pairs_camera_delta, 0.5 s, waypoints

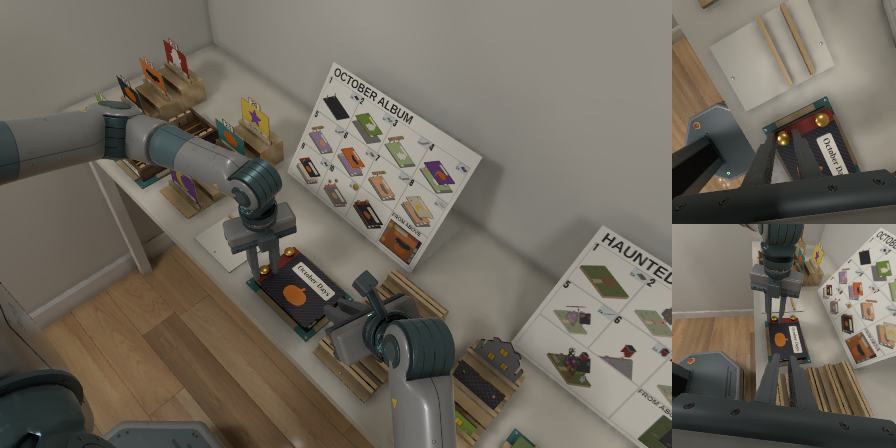R 2 145 837, -38 -2 93, 87 -36 34, 15. L -149 95 1040, -5 63 78, 90 -32 31, 29. Base. Camera 922, 5 -63 -78

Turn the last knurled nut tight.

R: position x=+0 y=+0 z=+0 | L: position x=+0 y=+0 z=+0 rotation rx=-0.8 ry=+14.2 rz=+17.2 grip=-14 | base forward=+0 left=+0 turn_left=+0.0
